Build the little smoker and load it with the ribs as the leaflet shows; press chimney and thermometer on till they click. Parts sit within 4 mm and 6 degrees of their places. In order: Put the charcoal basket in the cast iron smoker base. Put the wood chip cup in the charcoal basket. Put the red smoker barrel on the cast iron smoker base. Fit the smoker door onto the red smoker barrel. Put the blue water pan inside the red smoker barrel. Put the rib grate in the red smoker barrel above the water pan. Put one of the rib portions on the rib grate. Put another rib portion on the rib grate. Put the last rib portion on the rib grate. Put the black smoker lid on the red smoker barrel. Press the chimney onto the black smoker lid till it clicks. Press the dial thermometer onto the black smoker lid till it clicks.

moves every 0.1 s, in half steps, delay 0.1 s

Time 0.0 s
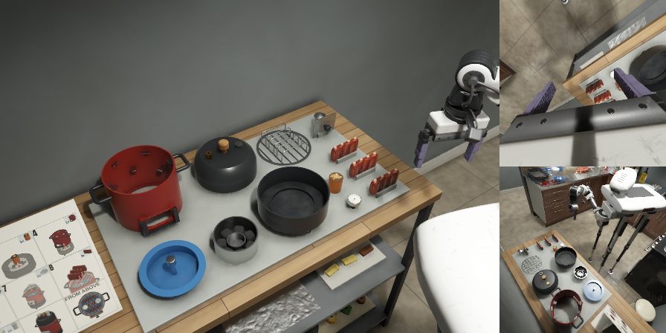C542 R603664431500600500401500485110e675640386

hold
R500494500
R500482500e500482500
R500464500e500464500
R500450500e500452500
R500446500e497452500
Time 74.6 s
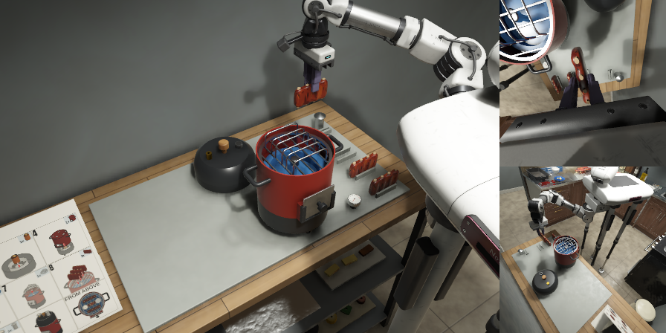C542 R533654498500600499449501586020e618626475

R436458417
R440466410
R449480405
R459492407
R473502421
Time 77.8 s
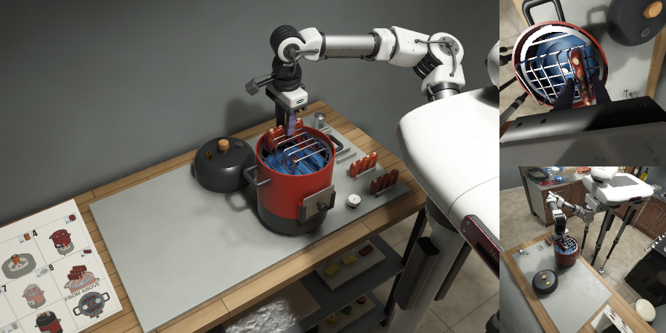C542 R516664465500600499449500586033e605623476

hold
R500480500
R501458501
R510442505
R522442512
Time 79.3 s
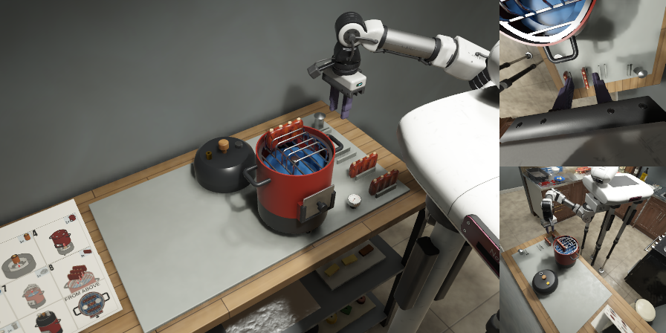C542 R557670486499600499449500586036e644634468

R573586531e565536469
R568590529
R563594526
R559596522
R550600519
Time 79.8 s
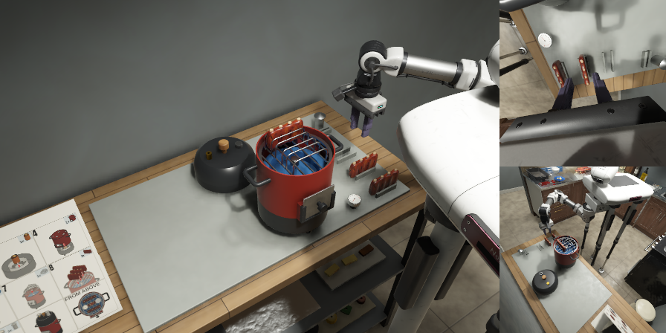C542 R572691493499600500449500586036e656643463

R543598517
R529584511
R515562505
R504532502
R501512501
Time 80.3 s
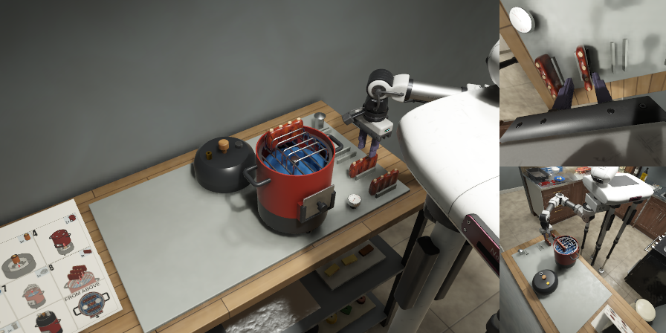C542 R580712496500600500449500586036e663655458

hold
hold
hold
R500510503500498500500
R498520504500498500497
R497528506
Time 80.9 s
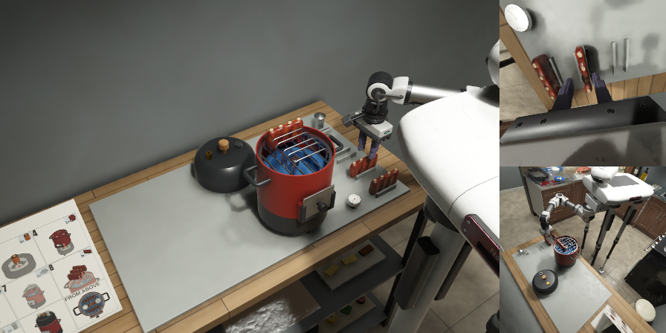C542 R580713496500600500448500585036e663656458

R498530504501500499500
R500534503501500499497
R501534501
R500522500500500500497
R500510500
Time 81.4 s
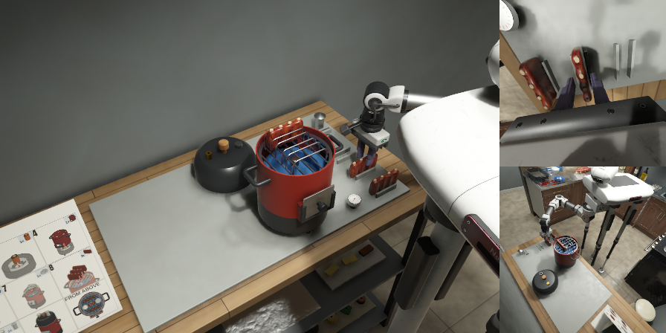C542 R580721497500600500448500585027e663659459

hold
R500500500500500500497
hold
R500500500500500500497
hold
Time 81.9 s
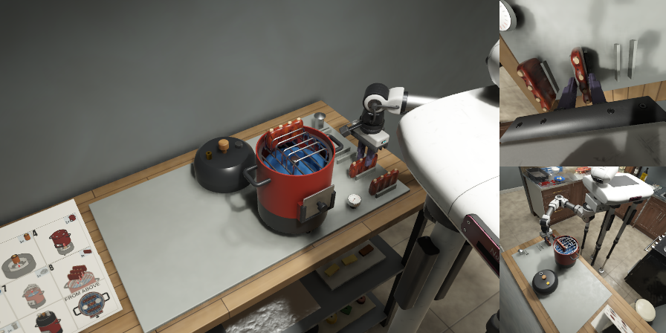C542 R580722497500600500448500585021e663660459

R500500500500500500497
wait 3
R500480500
R500456500
R501430499
R503414494
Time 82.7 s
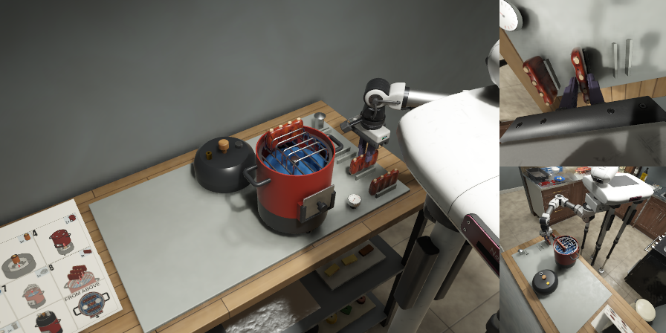C542 R580714497500600500448500585020e663656459

R505398485e506458489
R505390476
R505386468
R500388462
R494390456
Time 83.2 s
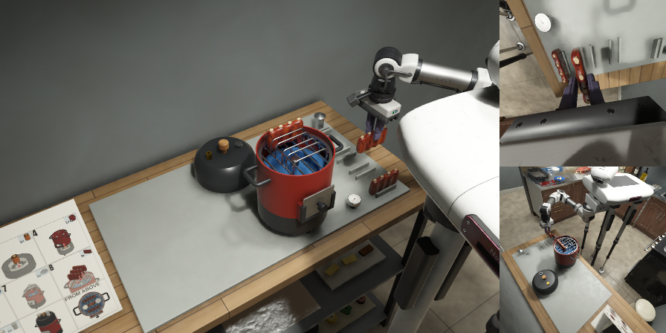C542 R581687490500600500448500585020e664643455

R487394452
R478398447
R466402444
R452410443
R442418444
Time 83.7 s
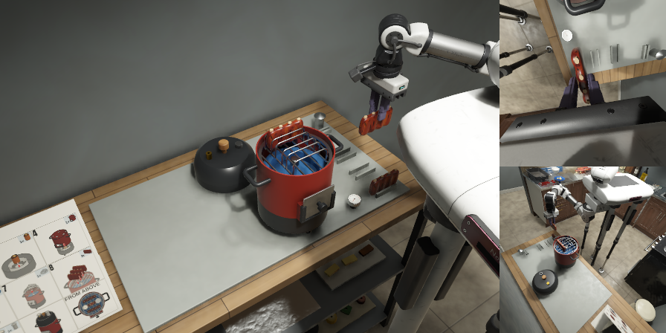C542 R575661477500600500448500585020e659628454

R428428444500502500500
R418436445
R407450450e418450530
R400462454e404472547
R394474460e391494559
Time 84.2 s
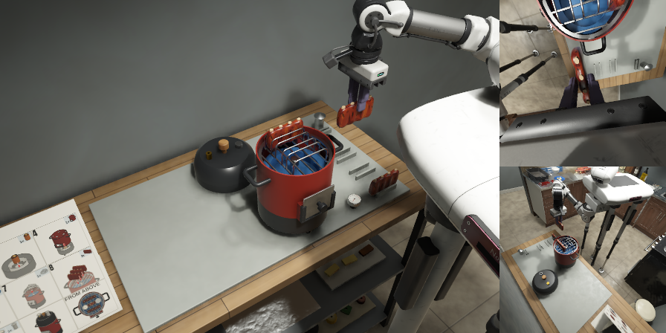C542 R556647464500600501448500586020e645616458

R389484464e385494550
R386494470e380502547
R390502474e386502536
R409510482e400520534
R432516489e426524526
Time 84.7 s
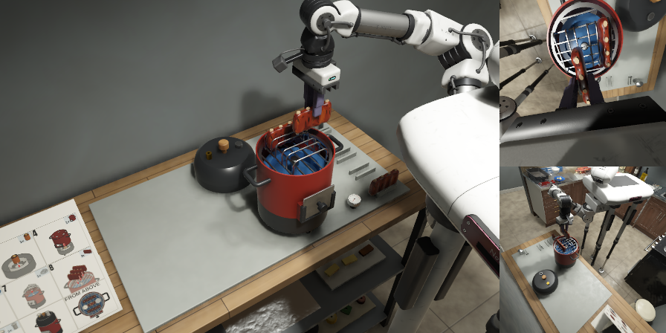C542 R527645455501600500448500586020e611615471

R463526496
R486530500
R500522500
hold
R500500500
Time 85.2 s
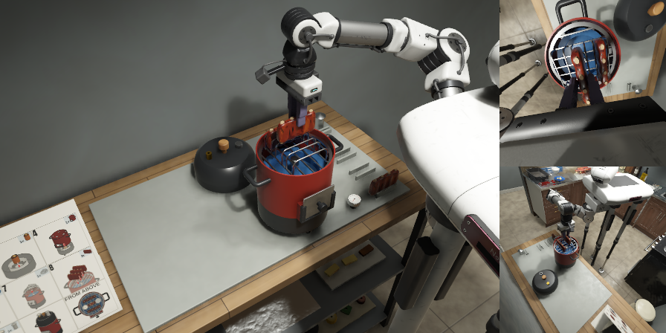C542 R522651455500600500448500586020e606619474

R500500500
R500500500
R500504500
R501512499
R501522499
R501528499
R500532500
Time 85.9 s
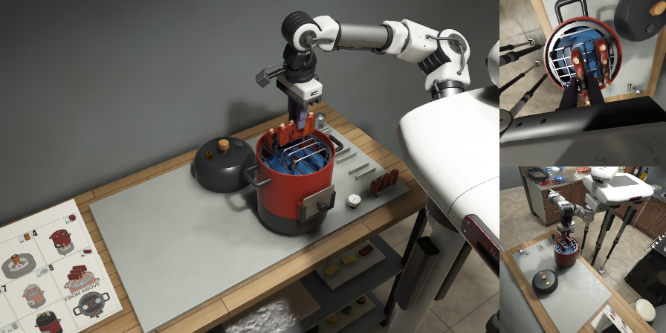C542 R522653455500600500449500586020e607620475

R500536500
R500538500
R500536500
R500528500
hold
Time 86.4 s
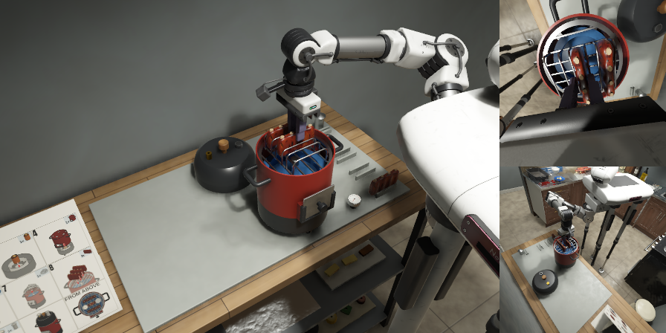C542 R522662455500600500448500586020e608624476

hold
hold
R500500500500500500513
hold
hold
hold
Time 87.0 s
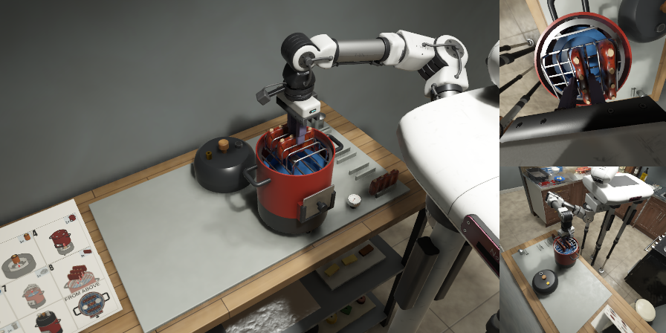C542 R522664455500600500449500586033e608625477

hold
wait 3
R500480500
R501458501
R511446506
R528450512
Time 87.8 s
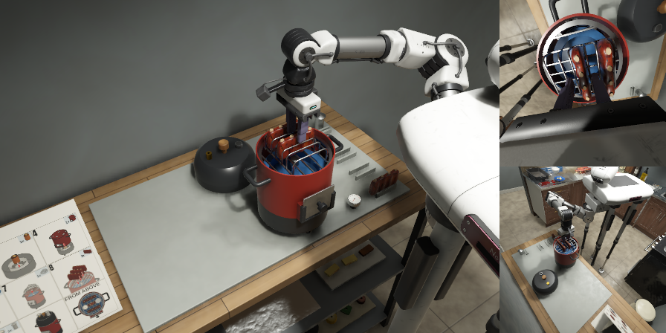C542 R522659455500600500449500586033e608622476

R557464526
R582482538
R601506543
R605526541
R602542536e614530470
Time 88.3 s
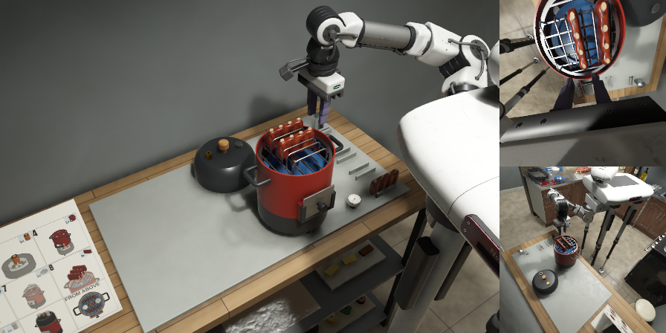C542 R537653462500600500449500586033e622625474

R599552533500500500503e613524457
R595560528e611514445
R590568525497500500500e601530449
R587576522e592528443
R583580521e584528440
